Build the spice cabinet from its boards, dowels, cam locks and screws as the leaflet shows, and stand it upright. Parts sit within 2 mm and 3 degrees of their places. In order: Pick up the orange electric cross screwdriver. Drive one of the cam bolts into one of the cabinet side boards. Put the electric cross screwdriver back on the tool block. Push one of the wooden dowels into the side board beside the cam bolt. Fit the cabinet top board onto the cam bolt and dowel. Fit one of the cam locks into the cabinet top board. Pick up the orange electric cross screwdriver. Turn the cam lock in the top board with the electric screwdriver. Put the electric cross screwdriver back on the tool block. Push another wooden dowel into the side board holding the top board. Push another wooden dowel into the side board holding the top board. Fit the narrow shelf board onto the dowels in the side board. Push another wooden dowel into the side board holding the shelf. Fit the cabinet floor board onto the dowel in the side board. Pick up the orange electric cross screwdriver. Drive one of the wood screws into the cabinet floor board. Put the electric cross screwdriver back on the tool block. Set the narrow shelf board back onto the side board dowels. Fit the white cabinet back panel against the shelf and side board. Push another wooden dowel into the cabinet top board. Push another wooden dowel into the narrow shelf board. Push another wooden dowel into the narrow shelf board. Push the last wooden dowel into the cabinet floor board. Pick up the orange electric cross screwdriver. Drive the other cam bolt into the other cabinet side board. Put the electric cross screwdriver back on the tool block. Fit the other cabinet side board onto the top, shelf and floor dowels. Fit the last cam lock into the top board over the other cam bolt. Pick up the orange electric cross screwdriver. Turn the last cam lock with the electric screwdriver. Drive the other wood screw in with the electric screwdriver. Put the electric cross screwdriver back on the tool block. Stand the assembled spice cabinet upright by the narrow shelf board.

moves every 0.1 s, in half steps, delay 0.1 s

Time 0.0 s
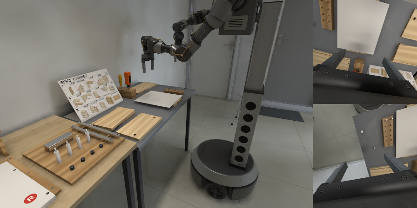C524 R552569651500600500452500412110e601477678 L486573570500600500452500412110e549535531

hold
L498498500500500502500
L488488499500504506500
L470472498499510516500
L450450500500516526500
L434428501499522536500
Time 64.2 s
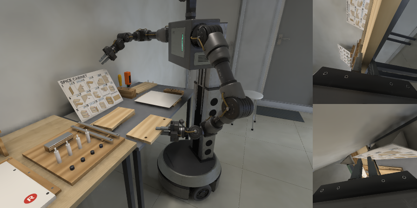C524 R392556578439557446543582538016e469511668 L499631452401501515501600500016e591581414

L502438502e502470470
L500458500
hold
hold
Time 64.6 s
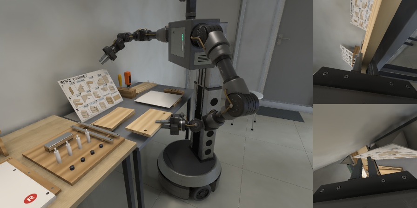C524 R392556578439557446543582538016e469511668 L499622452401501516501600500016e591574408

hold
B500500501
B500500511
B500500528
R500500496 L504498500 B500500546
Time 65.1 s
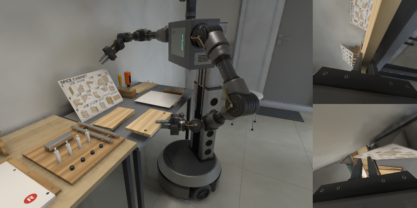C524 R392556576439557445543582538016e468511668 L500622452401501515501600500016e592574408

L504500498502498502500 B500500557
R502498494 B500500561
B500500556
B500500544
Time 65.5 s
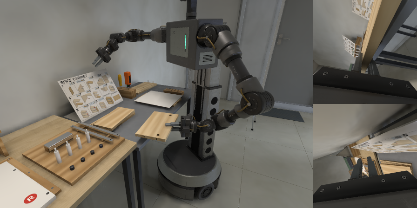C524 R389556548448557436536582545016e449511650 L515622442400501499501600500016e613575414

B500500527
R498500506
L498496502
R500500506
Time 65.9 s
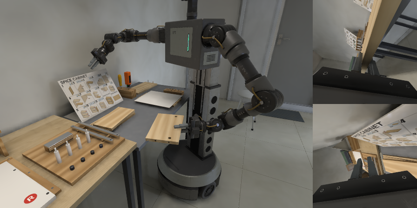C524 R389556532454558432532582548016e440511639 L524622437401501490501600500016e624575418

hold
L500498500500500504500
hold
R500500500
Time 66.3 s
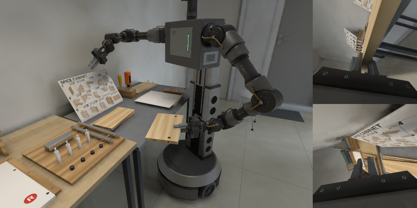C524 R389556533454557432532582547016e440511640 L524622438401501490501600500016e624575418

hold
hold
hold
R539514485494500502529 L490492505500516502500
R578530470490498507500 L481484509500534502500
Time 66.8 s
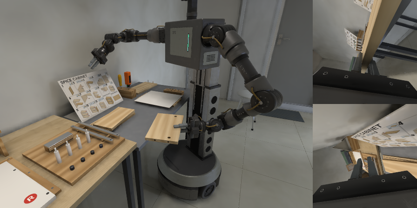C524 R389556533454557432532582547016e440511640 L523622438400500491500600500016e624575418

R599540462488498507500 L475478510500542502500
R599538460488498507500 L475480512500542502500
R597538461486498507500 L477480512500540502500
R599540460487498509500 L477480514500542502500
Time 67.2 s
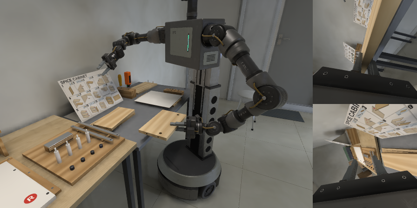C524 R409564525452549427527587541045e441517640 L518618441402500520500600500016e620568409

R597538462487498509500 L477478514502542502500
R599538462488498507500e504592468 L479478510502540502500
R597538462488498507500e517622461 L481480509502540502500
R597538461487498509500e541658453 L481480511500540502500
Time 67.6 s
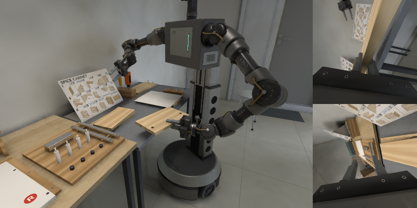C524 R427571518451541423523591534045e441533635 L514615443411500545500600500016e613561401

R595538463487498509500e572684446 L479480510500540500500
R594538465487500509500e602686442 L481478509502540500500
R598540464487500509500 L481478509502542502500
R594538465487502511500 L483480511502542502500
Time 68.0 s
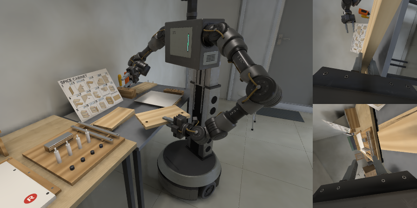C524 R450580509451531419517595526045e453566624 L510611445431500572500600500016e604557396

R593538463487502511500 L481480509500540500500
R597538462487500509500 L481480509500540500500
R597538462487498509500e604564464 L483480507502540500500
R599538462487498509500e594550465 L483480507502542500500
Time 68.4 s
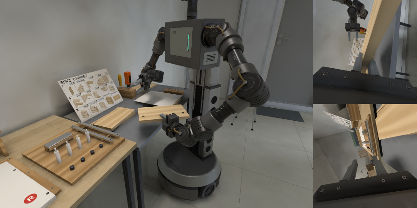C524 R470588501449521416511598517045e479591615 L507607447455500589499600499016e589553392

R599536462486498507500e588540465 L483478507502542500500
R597536462486500507500e584530468 L483480507502538500500
R599538462488498507500 L488486505502524500500
R598538464488498507500
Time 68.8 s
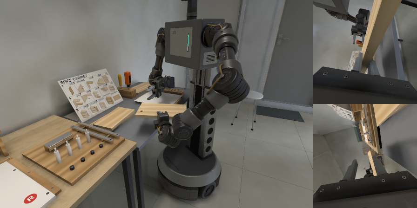C524 R490596493449510415505600508045e498600608 L503604448482500598499600500016e569548392

R598538464488498507500
R596534465488498507500
R560520477492498505500
hold
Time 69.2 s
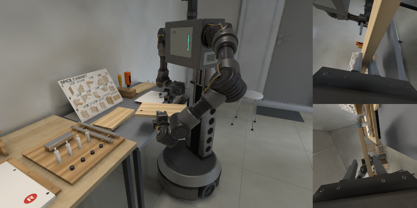C524 R510603486449500414500600500045e514603600 L503604448483500599499600500016e567548392

R498502502 L498498502502500498500
hold
hold
hold
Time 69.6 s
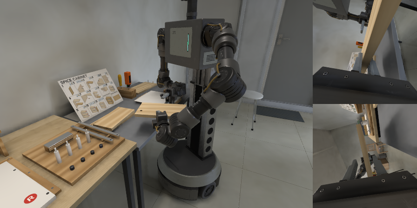C524 R510603486450500414500600500045e516604600 L503604448483501599500600499016e566548392

L502496500
hold
hold
hold
R494500478500500502485
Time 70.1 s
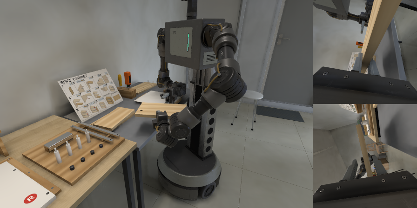C524 R510603486450500414500600500045e516604600 L503603448483500599500600499016e567547392

R485500457
R480498445e488504447
R482500445e486502449
R482500445
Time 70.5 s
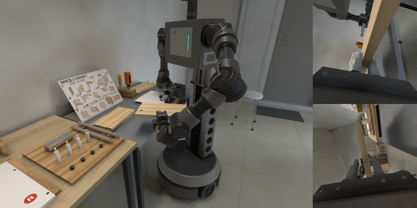C524 R508603478450499414499600500030e515604593 L503604448483500599500600499016e567547392

R482500451
R490498471
hold
R500500500
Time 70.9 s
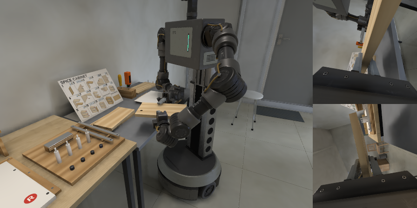C524 R504603469450499414499600500030e514604584 L503604448483500599500600500016e567547392

R500500502500500500470
hold
hold
hold
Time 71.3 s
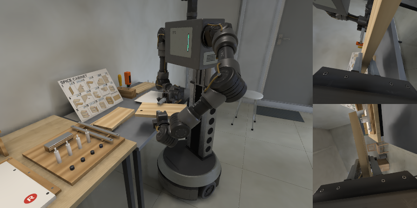C524 R504603469450499414499600500025e514604584 L503603448483500599500600499016e567547392

hold
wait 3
L500498502500500500524
hold
hold
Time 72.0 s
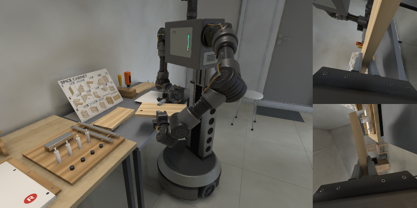C524 R504603469450499414499600499016e514604584 L503603448483501599500600499016e567547392

L502500500
hold
hold
L503500482
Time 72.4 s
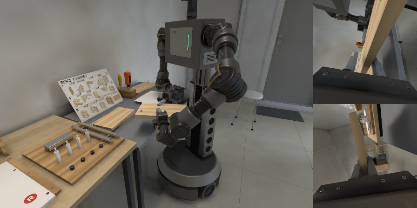C524 R504604469450501414499600501016e514604585 L503603448483500599500600500040e567547392

L510500447
L514500421
L515498413
R483490509495498492500 L513498431
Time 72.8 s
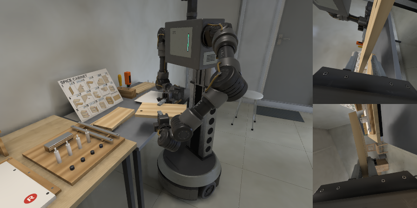C524 R504604469450500414499600501016e514604584 L505603439483500599500600500040e567546391

R450478528492498479500 L505498465
R423468542488496469500 L490486501492506507500
R415464547487496467500 L469464520475516520500
R413464547487498467500e416478553 L456446527464522531500
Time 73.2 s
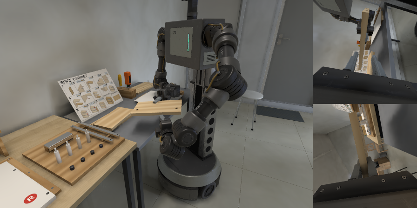C524 R496601473452504412513599497016e506603591 L506603430484502599498600498040e565544391

R415464545487500465500e414472551 L452440528460526533500
R417466544487498465500e414468553 L456444525462528533500
R415464545489498465500e412460557 L456440523462532533500
R417464544489500467500e410450555 L456442523464534531500
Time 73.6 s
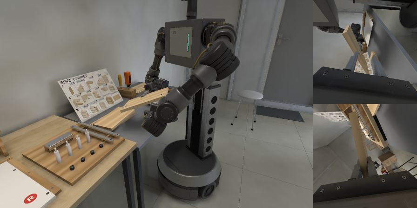C524 R478594483455509411537592491016e488598602 L497591435498525597473593475040e553523389

R417460544489500465500 L454438524466536531500
R421456542489500465500 L456440523468538529500
R423448540489502467500 L455440521468540529500e430404555
R427442540491502467500 L455440521470544526500e429412566
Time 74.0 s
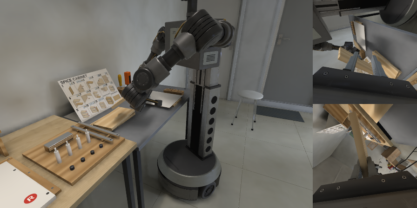C524 R461586492459515410559579486016e469585613 L488579440513549586446577465040e538500396

R429442540491500465500 L455438521474546524500e430418576
R427438540491502463500 L454436522474548522500e429416590
R429440540491502465500 L452438522475548520500e431426598
R429438538491504465500 L463450517481538515500e448444584
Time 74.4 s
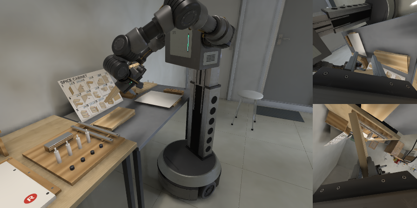C524 R446575500462521410577561482016e451565624 L478566444527568568423558472040e524483411

R429440538493504464500 L483476509491520509500e475474544
R430438535493504464500
R432438533493504464500 L504502496500500500500
R440432531493506464500
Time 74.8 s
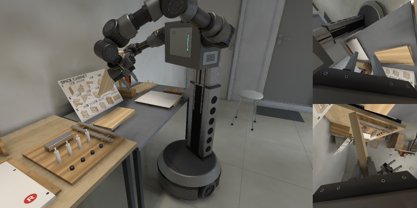C524 R431563508466527410590538478016e443540634 L473560447533576556415550482040e517475422

R456420525493506464500
R475406514493506464500
R496400502493506464500
R506416496494506472500
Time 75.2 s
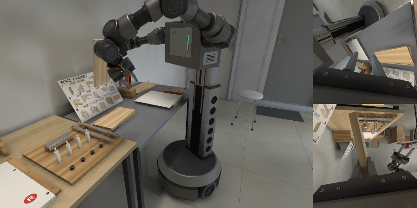C524 R422548513470533410595513473016e441525639 L473560447533576556416550481040e517475422

R506454496
hold
R500498500498500500500
L500498502
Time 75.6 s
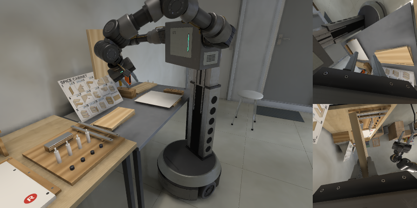C524 R422537512472535410596501471016e440518638 L473560446533576556416550482040e517475422

hold
R502496500
hold
hold
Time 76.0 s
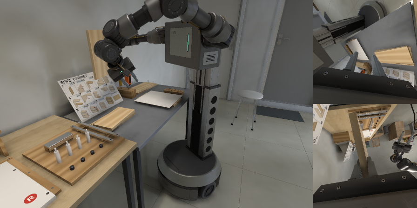C524 R422537512472535411596501471016e440518638 L473560446533576556416550482040e517475422

B500500497
B500500492
B500500485
B500500478
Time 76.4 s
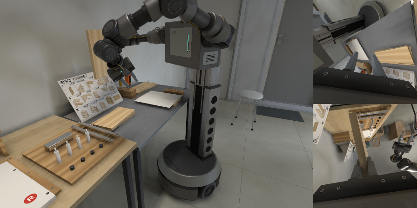C524 R422537514471535411595501470016e440518639 L472560447533576556415550482040e516475422

B500500472
L500500504 B500500466
B500500460
R502496502 L500498502 B500500455
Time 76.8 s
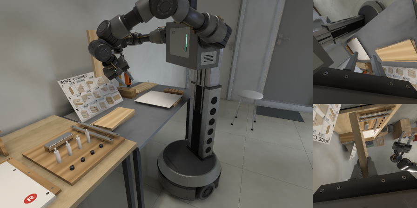C524 R420537525465535413593501462016e448518649 L465560455538576553414550489040e507475427

R502496504496500500500 B500500450
L500498502 B500500445
B500500440
B500500435
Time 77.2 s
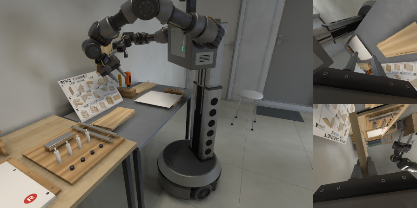C524 R419537547453535419586500449016e466519665 L454560471545576547414550501040e491475437

B500500432
B500500427
R502496502 B500500424
B500500421
